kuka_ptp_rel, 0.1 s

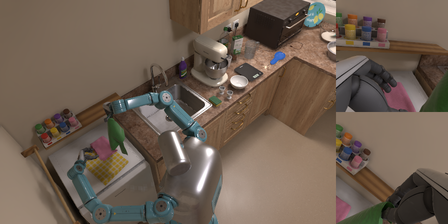R joints 138 13 -93 69 78 -99 76, 579 -102 1317, 18 -3 -98, 88 -44 18, 0, tips 14 39 125, 20 49 125, 5 47 125. L joints 91 30 -69 63 112 -54 22, 641 72 1111, -24 -73 -64, -95 32 0, 46, tips 15 -16 124, 21 -77 125, 4 -77 125. Torso joints 292. Base. Camera -193 579 2399, 32 -58 -75, -91 -41 -6

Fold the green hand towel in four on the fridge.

R: PTP_REL {A1 -0.03, A2 -0.03, A3 -0.01, A4 -0.07, A5 -0.02, A6 0.03, A7 -0.04}
L: PTP_REL {A1 -0.01, A2 -0.05, A3 0.01, A4 -0.11, A5 0.02, A6 -0.03, A7 -0.07}
L: GRIP(45.7)
